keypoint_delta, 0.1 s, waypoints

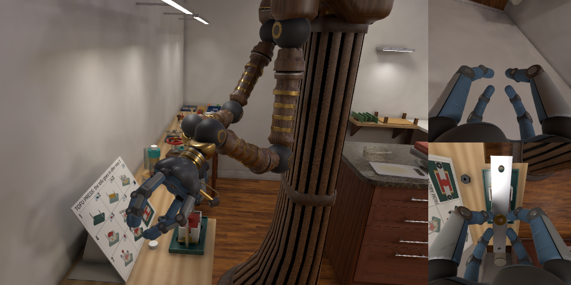R -67 579 1031, -2 100 -1, 66 1 -75, 44, tips 0 -32 178, 33 2 178, 2 32 177, -31 -2 177. L -138 401 580, -49 56 -66, 83 7 -56, 42, tips 0 31 179, 30 0 179, 0 -31 179, -31 0 179. Base. Camera 1659, 1 33 95, 100 -4 0

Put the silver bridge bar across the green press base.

R499507494512500488493499512t502513494i482487491m487485493r514512493 L500500500504500499497499504t500500499m500500500r500500500 B500499499
